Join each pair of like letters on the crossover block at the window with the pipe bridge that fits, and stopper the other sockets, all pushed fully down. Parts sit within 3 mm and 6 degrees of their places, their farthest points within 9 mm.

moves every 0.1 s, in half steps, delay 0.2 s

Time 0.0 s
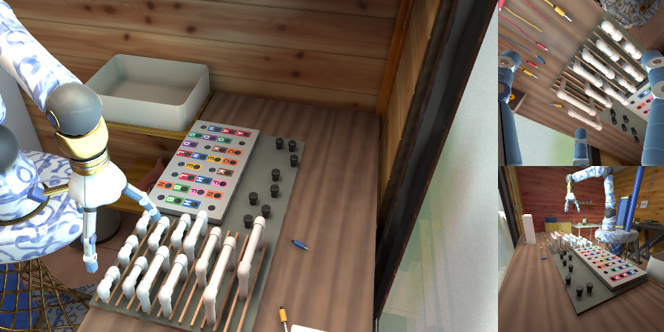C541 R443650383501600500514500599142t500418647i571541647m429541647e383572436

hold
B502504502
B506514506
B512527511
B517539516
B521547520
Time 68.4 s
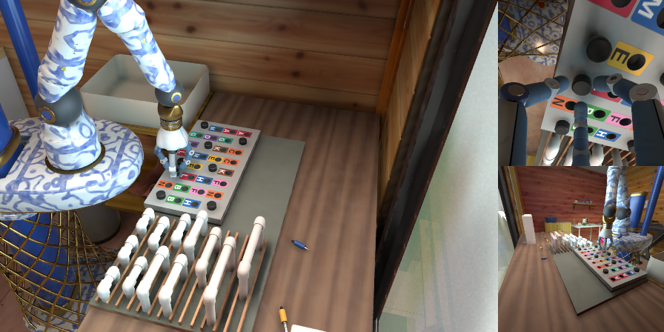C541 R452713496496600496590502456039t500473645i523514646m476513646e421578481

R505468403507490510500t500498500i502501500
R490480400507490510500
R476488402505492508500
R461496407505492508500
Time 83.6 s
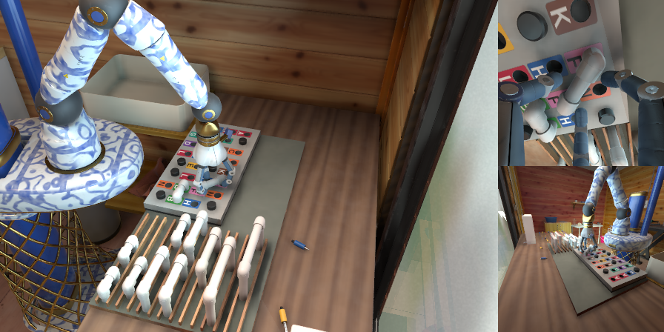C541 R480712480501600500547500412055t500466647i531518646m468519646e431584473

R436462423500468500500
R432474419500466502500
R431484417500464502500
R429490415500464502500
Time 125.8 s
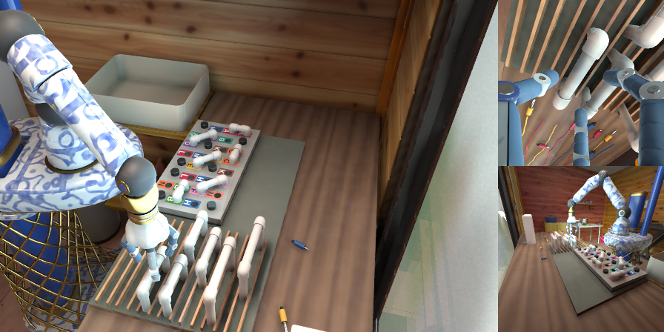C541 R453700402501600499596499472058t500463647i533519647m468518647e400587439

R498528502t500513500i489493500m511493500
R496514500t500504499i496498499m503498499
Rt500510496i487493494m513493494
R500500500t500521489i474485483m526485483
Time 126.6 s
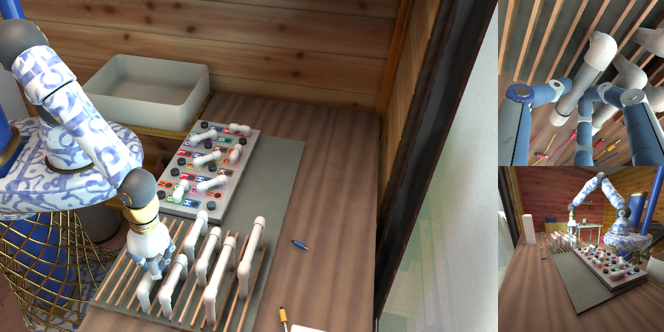C541 R452708402501600499596499472012t500480645i506509641m495509641e402590436

hold
Ri476480477m523480477
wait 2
R498478500
R498456506
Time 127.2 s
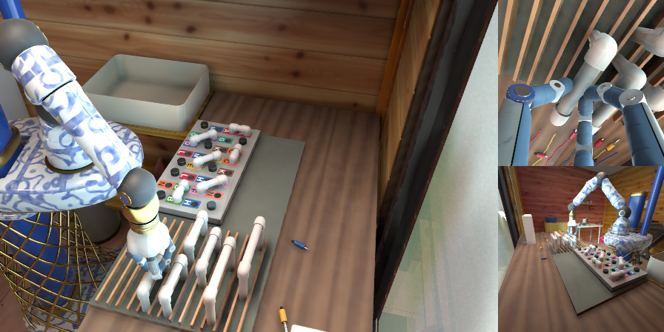C541 R453707402501600499596499472011t500481645i505509642m495509641e402590436

R502438530500496500500
R506430556500492500500
R508440578500490502500
R507456594502488502500
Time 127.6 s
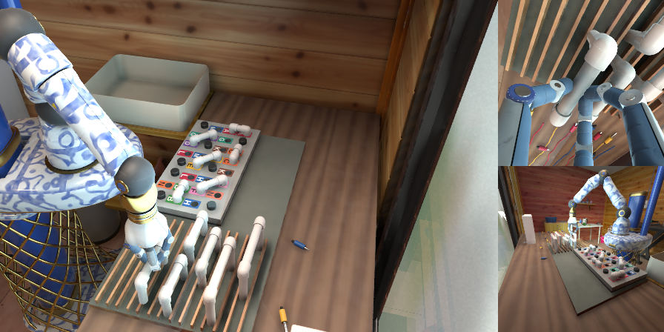C541 R453699404501600499596499473011t500481645i505510642m495510642e400585442

R510470602502488500500i476480476
R510478604502488500500e493474561
R510486604502486500500e494480557
R510490606502486500500e496482556
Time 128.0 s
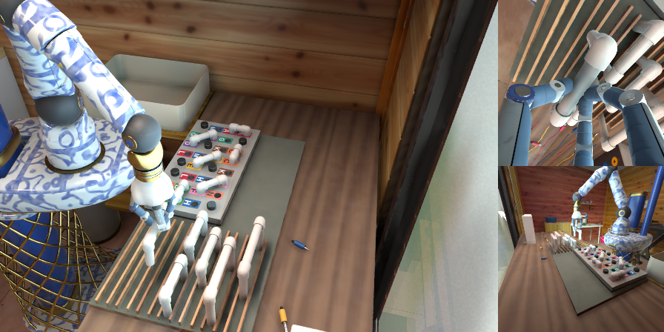C541 R454689424501600499598499481011t500481645i505510642m495510642e398577457

R510494608502486500500
R510498606502486500500
R514500605502486500500
R520500605502488500500
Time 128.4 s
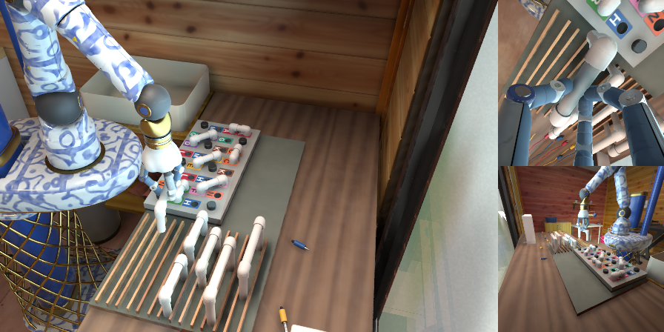C541 R457687447501600499600499491011t500481645i505510642m495510642e397572470

R524500604502486500500
R524500604502486500500
R520500605502488500500
R512502605502488500500
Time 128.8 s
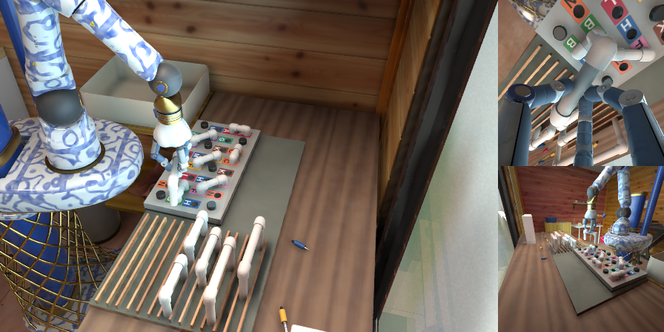C541 R461687469501600499600499502011t500481645i505510642m495510642e398571478

R504508606502486500500
R498516604502486500500e531508492
R497530591502488500500
R498542572502492500500
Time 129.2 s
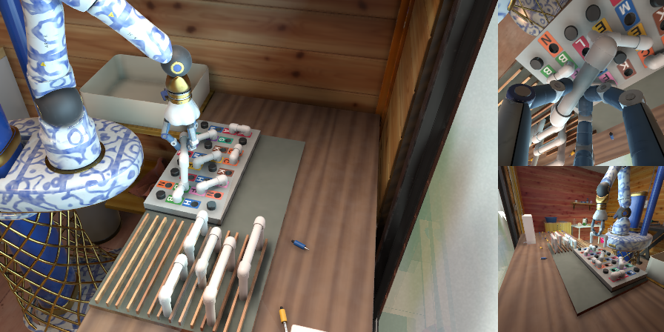C541 R463687492501600499599499511011t500481645i505510642m495510642e402571480

R497544542
R499536514502498500500
R500518502
R500504500
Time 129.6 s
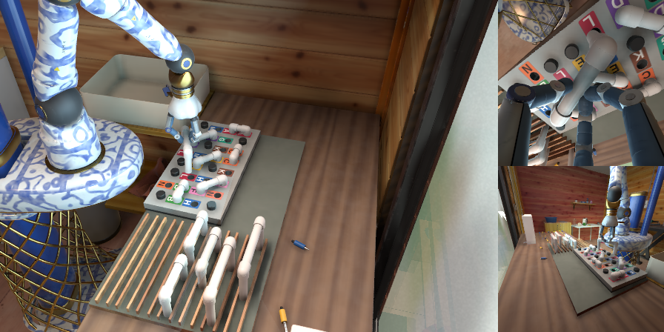C541 R462696507500600500599500517011t500481645i505510642m495510642e413575477

hold
hold
R500502498503500492500
R500504498507500487500
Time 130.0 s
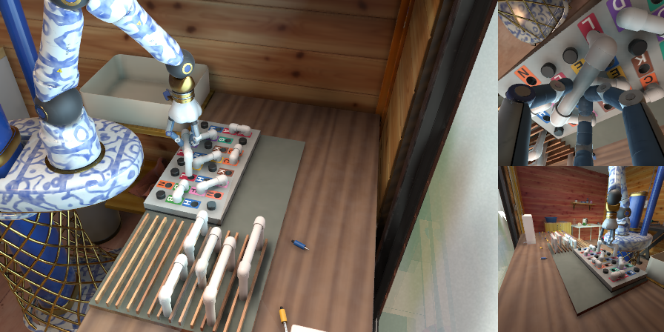C541 R462698508501600500598499518011t500481645i505510642m495510642e415576477

R498504498505500492500
R500508500
R500512500
R500516500
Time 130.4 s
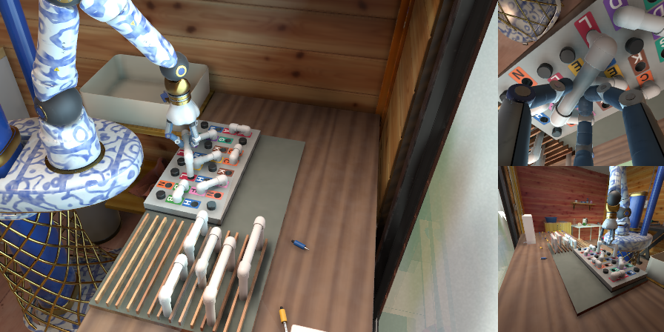C541 R462699507506600503598493517011t500481645i505510642m495510642e413575477

R500522500
R500526500
R498532500
R500532500
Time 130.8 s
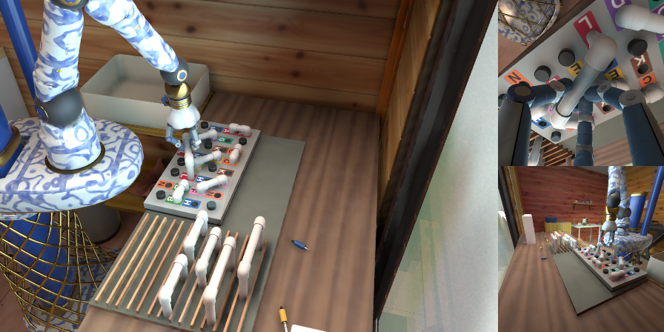C541 R463702507507600504598493517011t500481645i505510642m495510641e416576477

R498522500
hold
hold
R500508500t500528483i477480477m523480478
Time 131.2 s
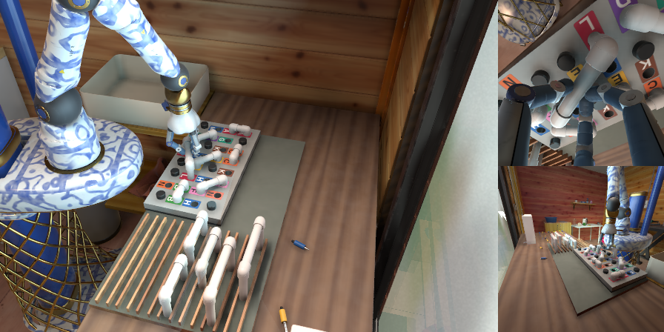C541 R462706507507600504598493517011t500482644i505510642m495510641e420578477

R500502500t500519489i485485486m515485486
R500502500t500501499i505496500m495496500
Rt500488502i520505504m480505505
Rt500486502i522506505m478506505
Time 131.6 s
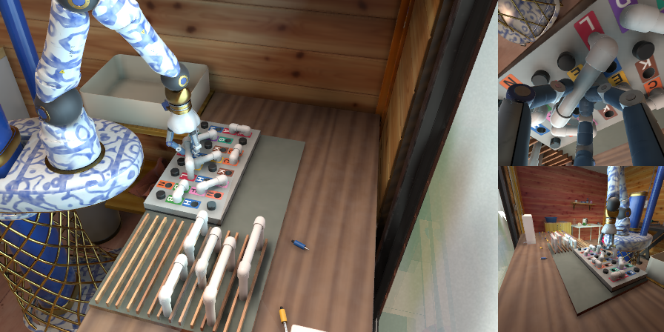C541 R462706507507600503598493517012t500482644i505510642m495510641e419578477

Rt500485502i521508505m478508505
Rt500493501i513504502m486504502
Rt500499501i504501501m495501501
R502496498t500498500i504501500m497501500
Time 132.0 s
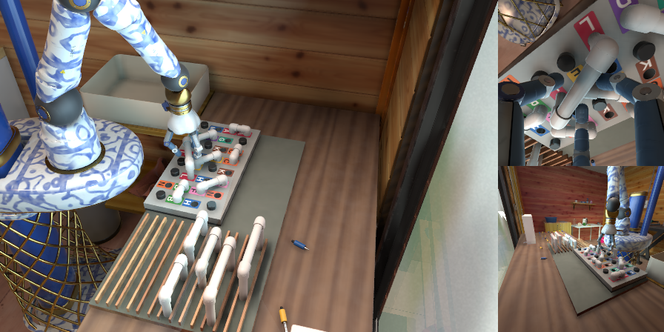C541 R462706508506600503598493517047t500467646i526516646m474516646e420578477

R505482492500502500500t500495500i504502500m496502500
R508466479498504500500
R519456454498508500500t500497500i503502500m497502500
R527456430500512502500e460490475
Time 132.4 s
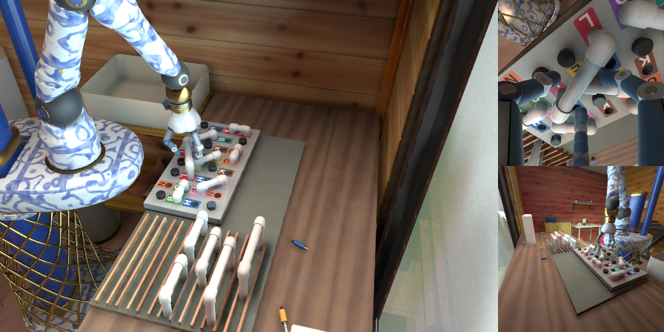C541 R463704506507600503598493516056t500463647i531518647m469518647e418577477

R517464412500516502500e460492475
R505474403498516502500
R503480404498516502500
R511486403498516502500
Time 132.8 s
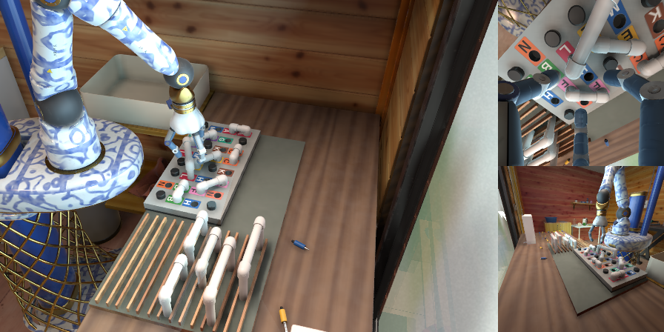C541 R467695490506600502600494507061t500462647i533519647m467519647e409575473

R517492402498516502500
R517496402498518504500
R517498402498518504500
R518500402498516502500e508518451
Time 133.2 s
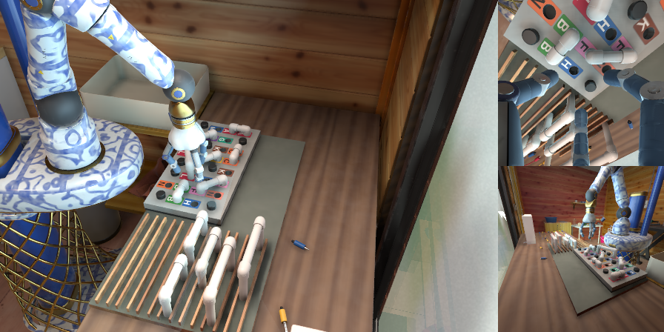C541 R469692469504600502600496495061t500462647i533519647m467519647e406575468

R518504402498516502500e510522449
R517510404498518502500e514526451
R515520413496516502500e518528452
R514528425498514502500
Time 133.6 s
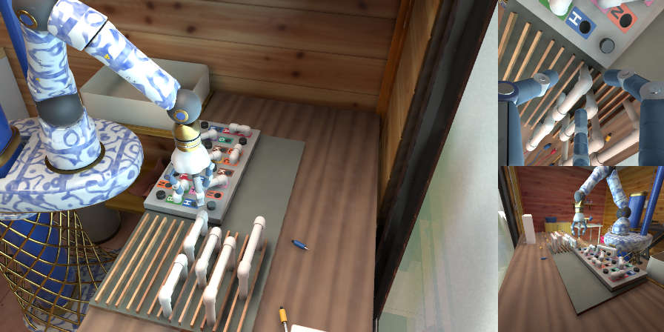C541 R473693447502600501598498482061t500462647i533519647m467519647e408579457

R510530449498508500500
R506526473498504500500
R501514492
hold
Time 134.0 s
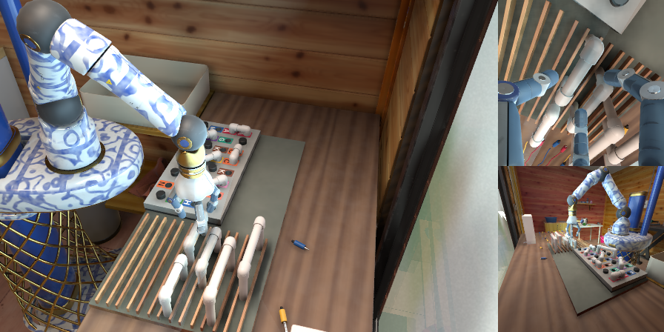C541 R475699433500600500596500474061t500462647i533519647m467519647e412585447

hold
hold
hold
R500518500t500503500i498499500m502499500
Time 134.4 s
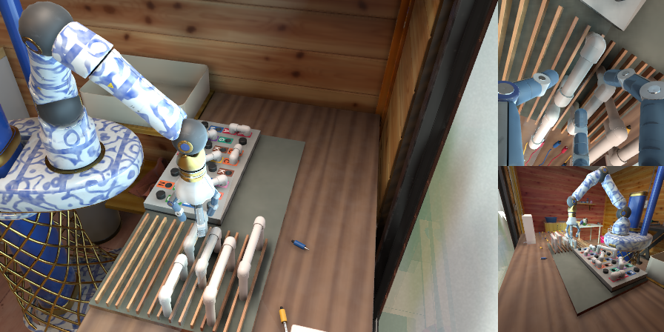C541 R475700432500600500596500473061t500462647i533519647m467519647e413586446

R498536502t500509500i493496500m507496500
R498538502t500512500i490494500m510494500
R496528502t500512500i490494500m510494500
R496514500t500512500i489494500m510494500
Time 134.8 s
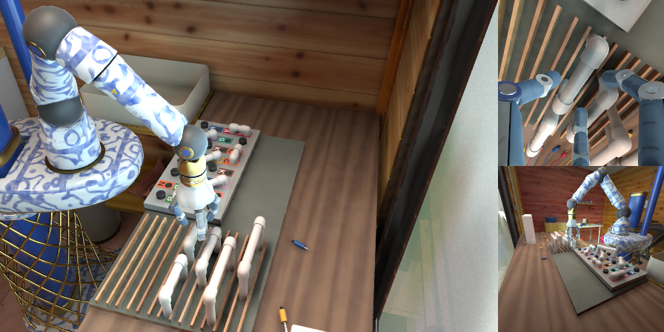C541 R475705432500600500596500473052t500467647i530517647m470517647e414588445

Rt500511500i489494500m511494500
Rt500505500i495497500m505498500
Rt500500499i495496500m505497500
Rt500508497i492494496m508494496
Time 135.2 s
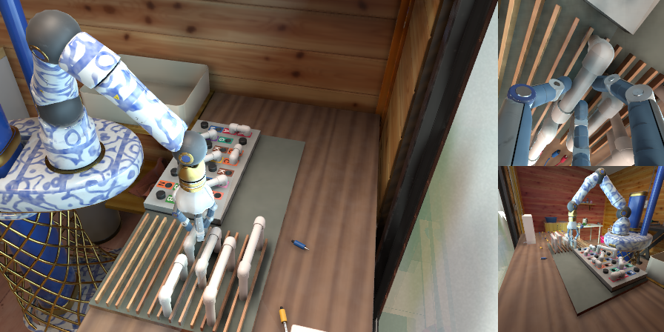C541 R474708432500600500596500473028t500479647i519512647m481512647e416589444

Rt500521490i477486486m522486486
Rt500532482i468480473m532480474
Rt500532480i469479472m530480473
Rt500531481i478481479m522481480
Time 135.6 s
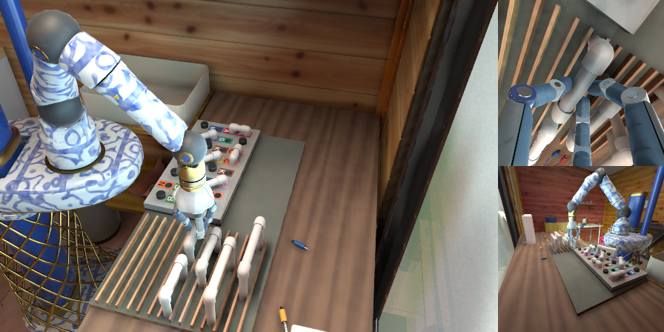C541 R474708432500600500596500473014t500480647i508510644m491510643e416589444

Rt500529483i480482482m520482482
Rm519482483
Rt500528484
R500496500i481482483
R500478502t500527485m518483484
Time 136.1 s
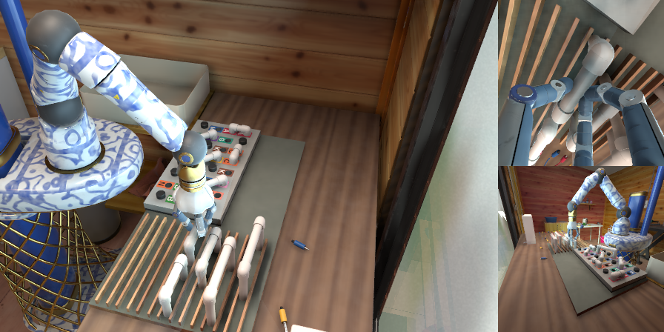C541 R474708432500600500596500473012t500481646i505510642m495510642e416589444

R500458506i482483484
R500438526m517483485
R498428550t500526485
R498436572t500526486i483483485
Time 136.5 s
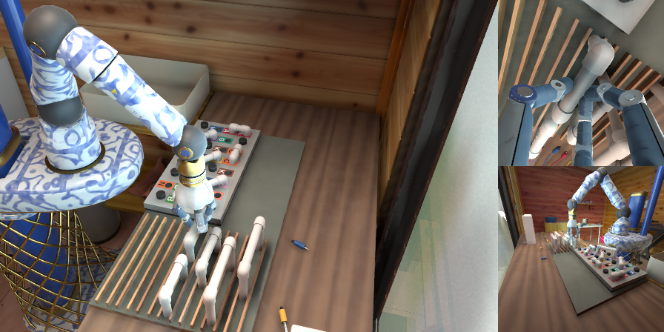C541 R474703433501600500596499473012t500481646i505510642m495510642e414587446

R499452586500502500500m517484486e480470554
R499468594
R498480598
R498494600t500525486m516484486
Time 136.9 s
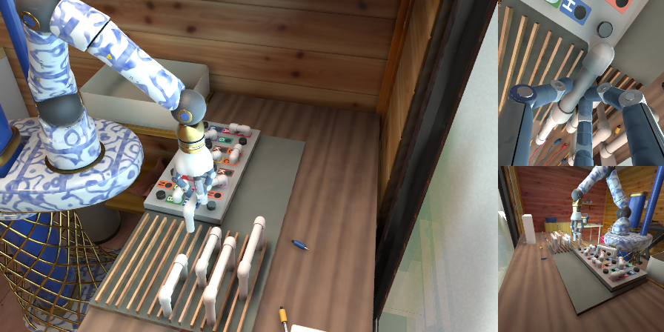C541 R474690447501600499596499473012t500481646i505510642m495510642e409579458

R498508598t500525487i484484486
R496530583m515484487
R499546560t500524487
R500546532i485484487m515485487
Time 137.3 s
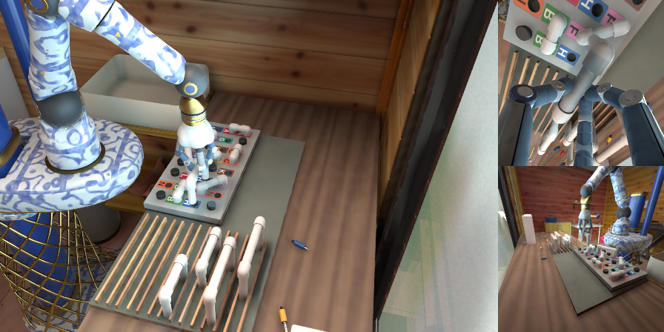C541 R474688469501600499596499472012t500481646i505510642m495510642e409576468

R499536510t500524488i485485488m514485488
R498518502t500523488i486485488
hold
R500500498m513486489
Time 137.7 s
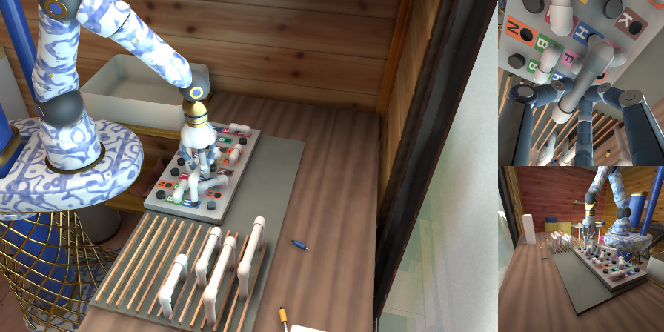C541 R473697478500600500596499472012t500481647i505510642m495510642e415578467

Rt500522489i487486489m512486490
hold
Ri488486490
R500502500500502500500t500521489m511487490
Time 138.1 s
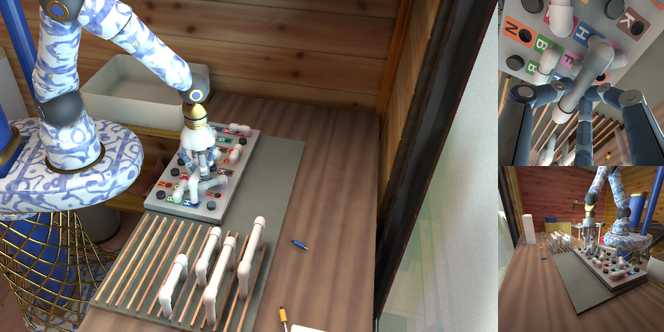C541 R473698477501600500596499472012t500481647i505510642m495510642e416578467

R500506500502502498500
R500512500t500521490m511487491
R500514500
R498518500
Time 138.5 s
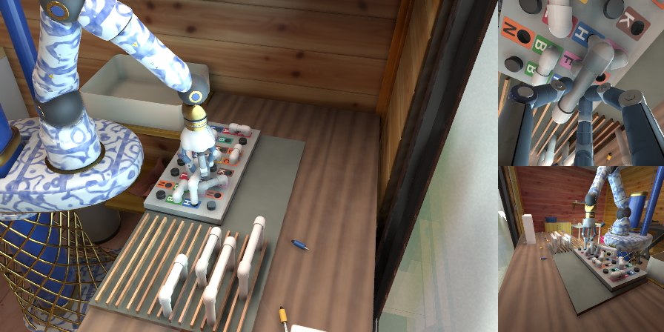C541 R473699477502600501596499471012t500481647i505510642m494510642e416579466

R498524500i489487491e517512487
R500530500t500520490i490487491m510488492
R500534500t500519490i490488492m509488492
R500528500i491488492
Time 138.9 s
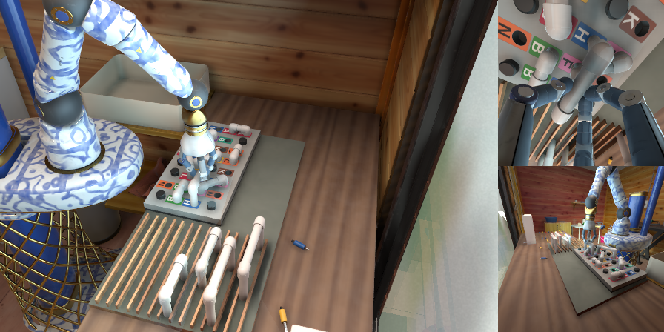C541 R473703477502600501596499471012t500481647i505510642m494510642e419580465

Rt500519491m509488493
R500514500t500523488i487485489m513486489
Rt500527485i482483484m518483485
Rt500529484i480482483m519482483
R500510500t500525486i483486486m517486486
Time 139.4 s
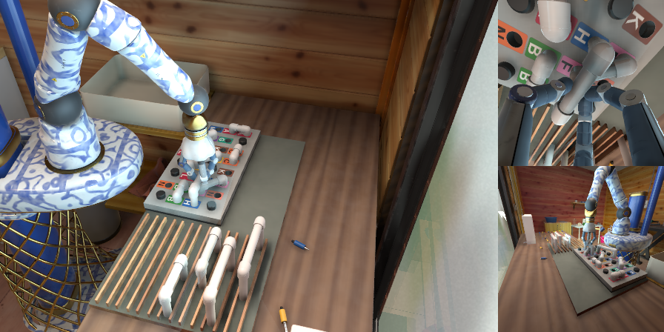C541 R473706477502600501596499471012t500481646i505510641m494510641e421582463

R500504500t500511494i497494497m503494497
R500500500t500494499i516502504m486505504
Rt500487500i522506505m478506505
Rt500486500i525507505m475507505
Rt500490501i521507503
Rt500497501i508503501m494502501
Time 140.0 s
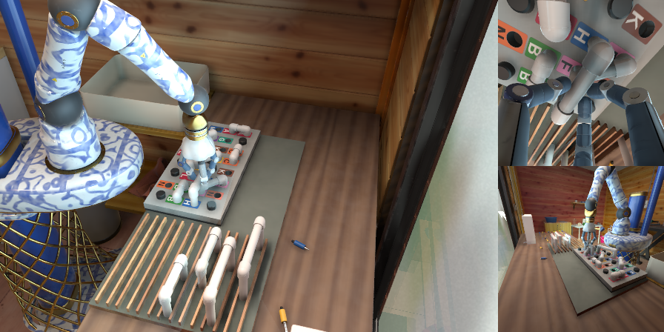C541 R473706477502600501596499471025t500476646i514512644m486513644e421582464

Ri500501500m500500501
Ri496499500m502499500
R500490494t500495500i502502500m496502500
R503470484
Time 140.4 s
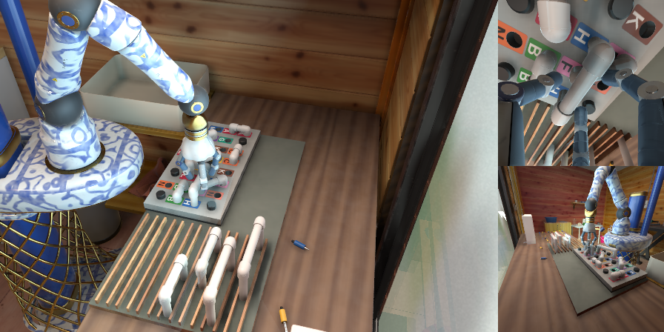C541 R473706477502600501596499471053t500467647i531517647m470517647e421582464

R507456461500500498500
R513450431
R517456406498500496500m499501500
R518468396498500494500
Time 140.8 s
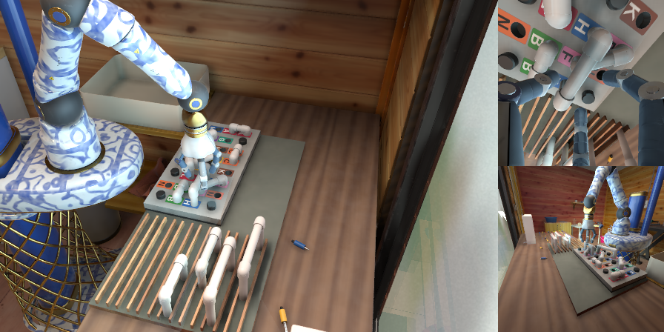C541 R474701473502600500596498471059t500462647i533519647m467518647e417580463

R518478394498498494500e483510459
R518486392498498496500
R520494390498500496500
R520502392496500494500
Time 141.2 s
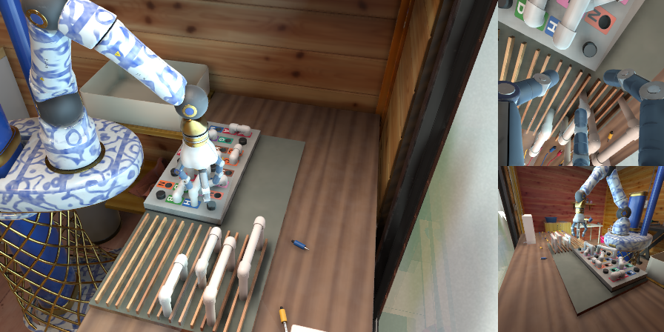C541 R478693452506600500596494472061t500462647i533519647m467519647e411580457

R518512396496500494500
R517522406498500494500
R514530427498500496500e509536455
R507532457e507528467
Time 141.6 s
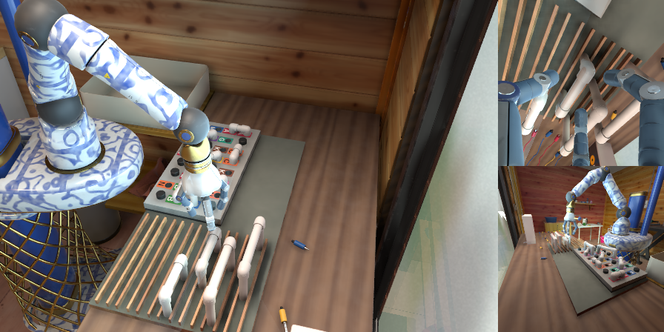C541 R482693428509600498596491473061t500462647i533519647m466519647e411585447

R503524482
R502510496498500498500
hold
hold
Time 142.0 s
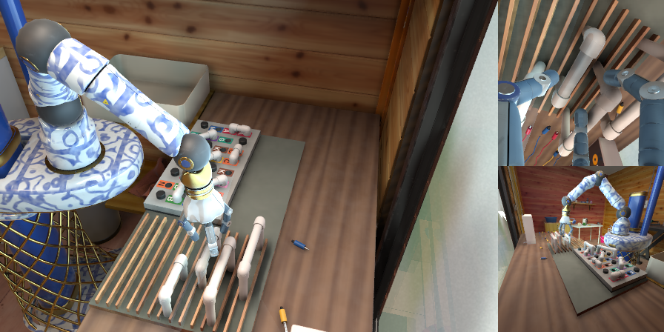C541 R483699417510599498596489473061t500462647i533519647m466519647e413592439

hold
hold
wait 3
R500520502t500506500i495497500m505497500
R498538502t500512500i490494500m510494500
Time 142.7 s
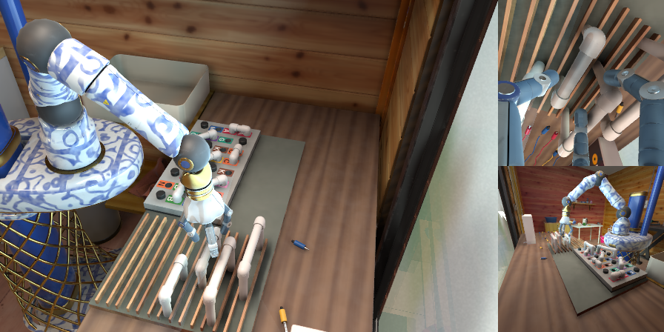C541 R484699417511599497596489473061t500462647i533519647m466519647e413591439

R496538500t500513500i489494500m511494500
R496526502t500513500i489493500m511494500
R496514502t500512500i489493500m511494500
Rt500506500i495497500m505497500
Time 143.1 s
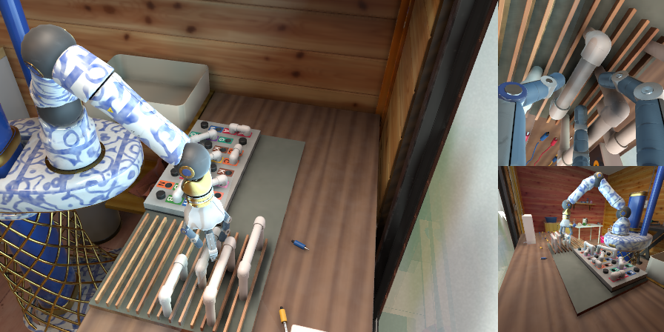C541 R483706417511599497596489473043t500472647i526515647m474515647e415594438

Rt500501499i499499499m505497499
Rt500508496i491494495m508494495
Rt500520490i477486486m522486487
Rt500531482i467480475m531480476
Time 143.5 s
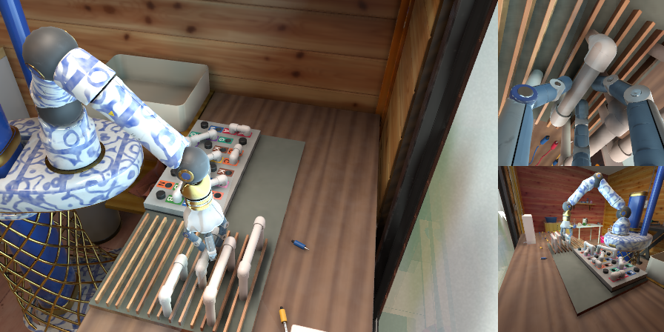C541 R483707417511599497596489473028t500479648i519512648m481512648e415594437

Rt500534478i467478470m533478471
Ri475480476m525480476
Rt500532480i477480478m523480478
Rt500531481i478480479m522481479
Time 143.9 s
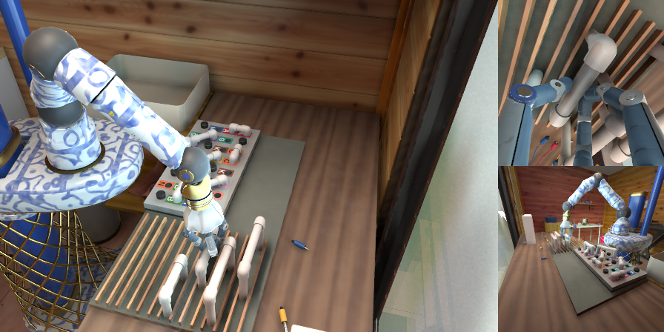C541 R483707417511599497596489473011t500481646i505510641m494509642e415594437

Ri479480480
Rt500530482i479481480m522481480
R500496500i479481481m521481481
R500478500i480481481
R500454504500498500500t500529483
R502438528500496500500i480481482m520482481
